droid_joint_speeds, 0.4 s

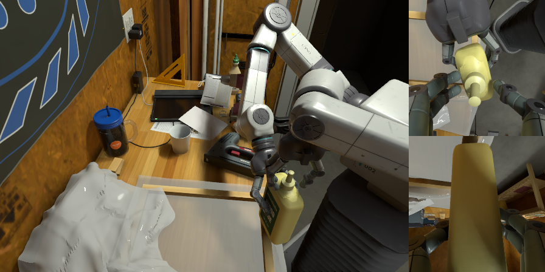R joints 2 125 -2 134 2 23 1, 484 -139 149, 30 76 -58, -93 38 0, 47, tips 0 -34 145, 12 30 146, -12 30 146. L joints 135 -2 -99 62 -55 98 -157, 486 -134 254, 0 0 -100, -76 65 0, 46, tips 0 32 145, 12 -31 147, -12 -31 147. Torso joints 198. Camera 899 65 754, -47 -58 -66, -79 61 2

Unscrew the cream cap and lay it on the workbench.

[0.00, 0.00, 0.00, 0.00, 0.00, 0.00, 0.00, 0.75, 0.000, 0.000, 0.000, 0.000, 0.000, 0.000, 0.000, 0.000, 0.000, 0.00, 0.00, 0.00, -0.01, 0.00, 0.01, -0.03, 0.65, 0.000, -0.006, -0.001, 0.000, 0.007, -0.001, 0.000, 0.007, -0.001, 0.000]
